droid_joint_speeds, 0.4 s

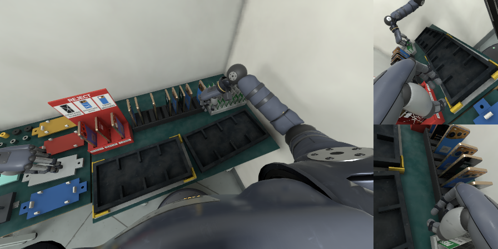R joints 25 43 -24 100 68 -82 -30, 490 -245 122, -14 -7 -99, 53 84 -13, 2, tips 16 34 123, 16 58 125, 6 44 72, -9 41 64, -21 39 58. L joints 59 90 -77 100 136 -73 -102, 359 386 202, 2 -18 -98, 11 98 -17, 28, tips 15 -26 125, 23 -68 125, 6 -68 125, -10 -40 66, -21 -39 60. Torso joints 778. Base. Camera 116 -20 674, 50 -15 -85, -29 -96 0

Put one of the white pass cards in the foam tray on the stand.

[0.19, 0.08, 0.15, -0.70, 0.58, -0.05, -1.73, 0.98, 0.000, 0.008, -0.001, 0.001, -0.006, -0.001, 0.001, 0.000, -0.001, 0.000, 0.000, -0.001, 0.000, 0.000, 0.000, 0.03, -0.03, 0.05, -0.11, 0.01, -0.11, 0.00, 0.71, 0.000, 0.000, 0.000, 0.000, 0.000, 0.000, 0.000, 0.000, 0.000, 0.000, 0.000, 0.000, 0.000, 0.000, 0.000, 0.000, 0.000, 0.000, 0.000]
